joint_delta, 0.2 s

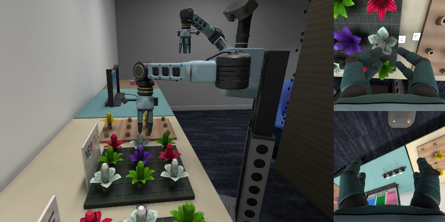R joints 141 47 -102 100 129 -110 -35, 378 -203 392, 0 0 -100, 0 100 0, 112, tips 19 -66 131, 19 66 131, -19 66 131, -19 -66 131. L joints 77 90 -81 110 -93 87 -45, 392 441 100, 1 4 -100, 43 -90 -3, 29, tips 18 23 131, 19 -22 129, -19 -23 131, -19 22 131. Torso joints 769. Base. Camera 115 1070 388, 27 -91 -30, -96 -29 2

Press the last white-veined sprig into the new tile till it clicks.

R499492500491500499498500t500500500i500500500r500500500 L492495491482517485484499t500501500i500500504m500500500r500500500 T499 B500500500
